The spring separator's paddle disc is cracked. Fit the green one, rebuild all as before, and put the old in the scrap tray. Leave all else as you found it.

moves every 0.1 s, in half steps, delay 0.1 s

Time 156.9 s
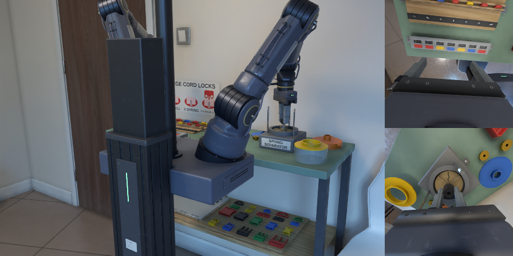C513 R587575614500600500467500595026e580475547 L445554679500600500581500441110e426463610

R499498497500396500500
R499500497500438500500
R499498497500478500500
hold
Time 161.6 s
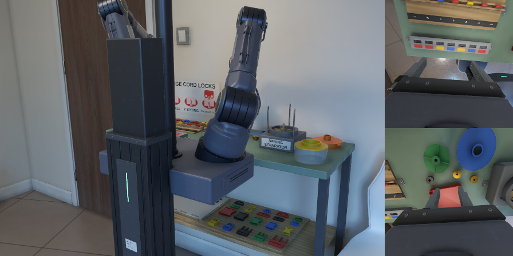C513 R549577651500600500581500442045e549477583 L445554679500600500581500441110e426463610

R572470431
R572476431
R572480431
R572486429
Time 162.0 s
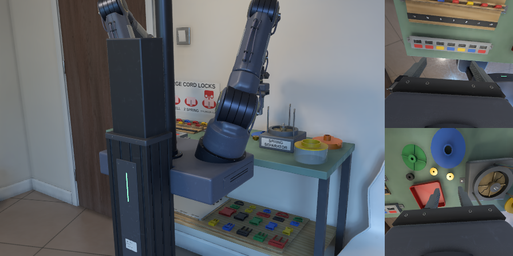C513 R564570636500600500581500442045e557471569 L445554679500600500581500441110e426463610

R572492429
R572504431
R568516436
R549532452
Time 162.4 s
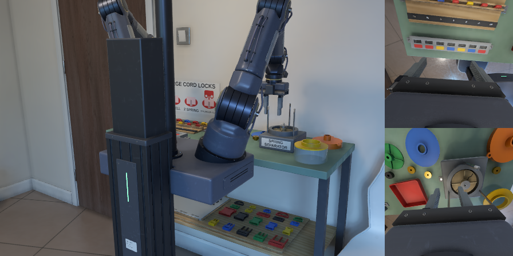C513 R580569621500600500581500442045e562468557 L445554679500600500581500441110e426463610

R529544470
R511540487
R504528495
R499514497
